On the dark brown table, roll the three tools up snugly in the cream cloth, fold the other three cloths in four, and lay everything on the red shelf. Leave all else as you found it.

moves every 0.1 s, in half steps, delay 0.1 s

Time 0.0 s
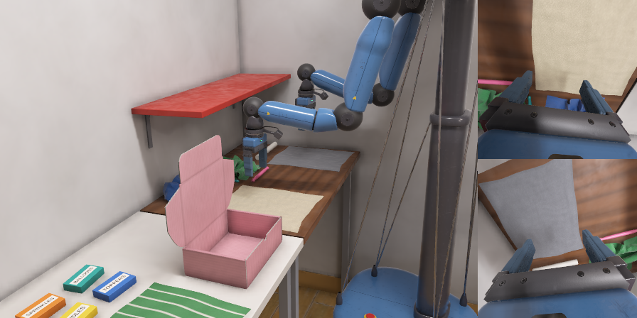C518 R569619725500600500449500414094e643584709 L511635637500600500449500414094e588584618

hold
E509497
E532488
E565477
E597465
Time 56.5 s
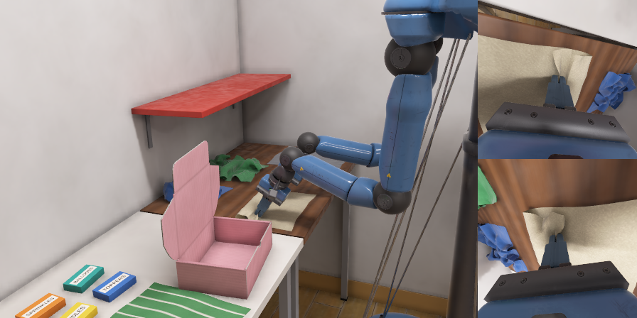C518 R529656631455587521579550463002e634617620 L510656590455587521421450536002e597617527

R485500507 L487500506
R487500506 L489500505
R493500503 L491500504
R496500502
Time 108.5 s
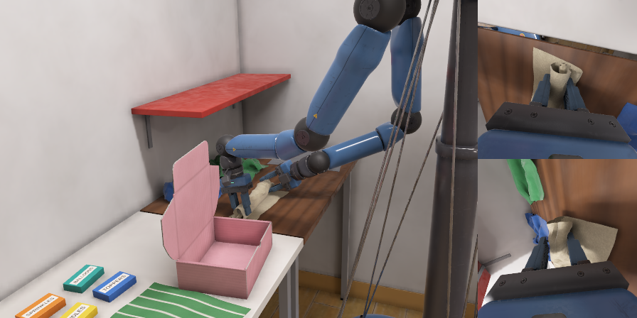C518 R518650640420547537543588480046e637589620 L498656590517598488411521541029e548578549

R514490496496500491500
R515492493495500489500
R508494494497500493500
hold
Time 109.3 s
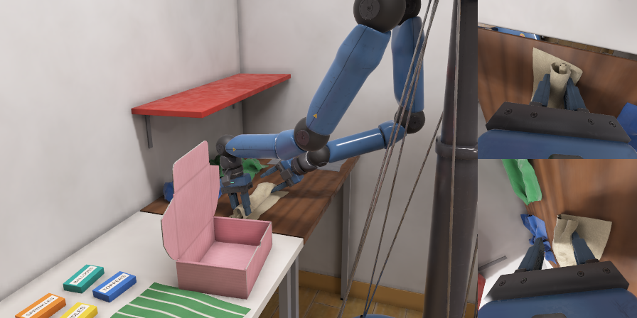C518 R520649639425556535551583477054e640589620 L498656590517598488411520541029e549579549

R502498499495500489500 L501498502507500515500
R503498501492500484507 L500498500511500519500
R502500499490500478500 L500496500513500523500
R504500498488500475503 L498496501513500527500
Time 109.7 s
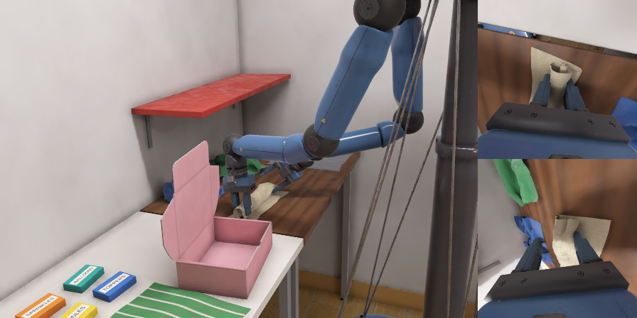C518 R521648639430564532558577473061e639589619 L498656591505600494409507541029e554582545

R504498498487500473500 L498496501513500529500
R501498497487500473503 L498494501513500529500
R500500500487500473500 L498494501513500529500
R498498501487500473503 L496496502514500531500
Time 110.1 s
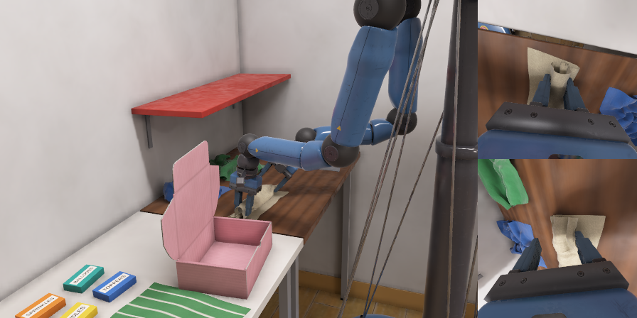C518 R521648639445580525572560467068e633589619 L497655591483599504410483541028e565587537

R496498502487500473500 L496496502514500531500
R496498502487502473500 L498494501513500529500
R496500502489500472500 L497494499513500529500
R496500502490500474500 L496494502513500529500
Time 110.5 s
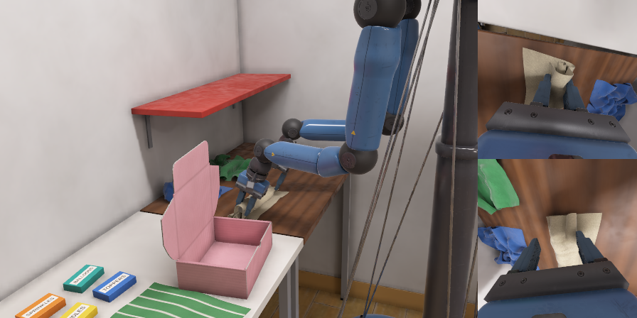C518 R520648639463591517583541462071e623589620 L497654591462591514417459538027e575589529

R498500501488500475500 L496492502513500529500
R498500501487500473503 L498492501513498529500
R496500502487500473500 L500492500513498529500
R496498502487500473500 L498492501513500529500
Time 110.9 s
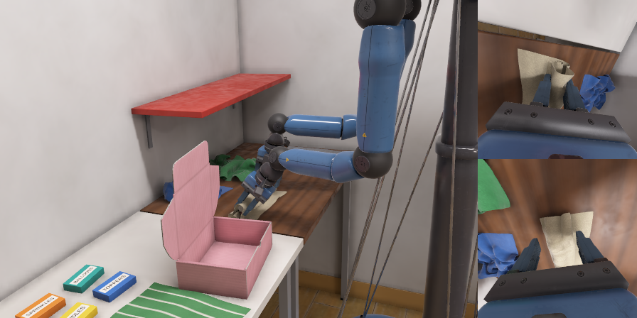C518 R520648639485599507590517459071e607587623 L496652591440577523430436532027e584590520

R496500502488502475500 L498494501513500529500
R498502501488502475500 L497494499516500530500
R498502501487500473500 L497494499516500530500
R496502502487500473500 L498496501513500529500
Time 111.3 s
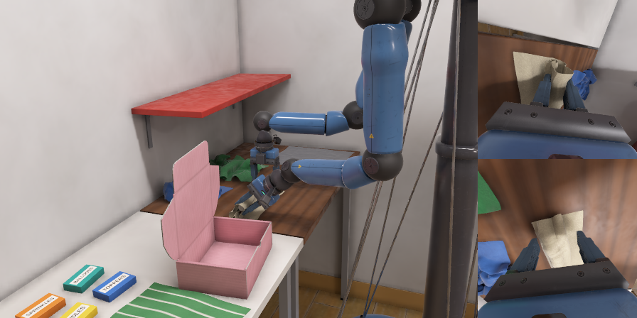C518 R519649639503600499591497458074e598584625 L495651591426561529445421525027e587589516

R498504501489500476500 L501496502512500525500
R498506501491500480500 L501496502510500522500
R498504501494500487500 L498496501509500515500
R501500502497500493500 L498498501507500510500
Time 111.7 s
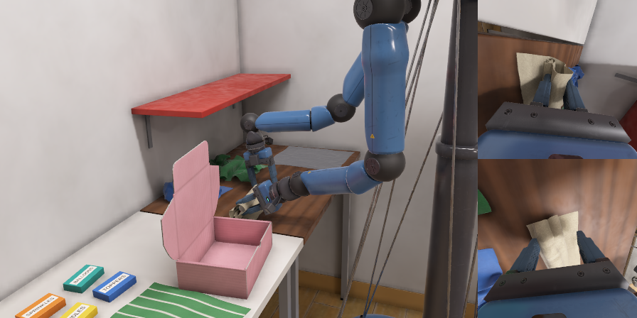C518 R518650640520598491589478459074e585578628 L496651591417544534460410519027e588589514

R503500501498500496500 L500498500
hold
hold
hold
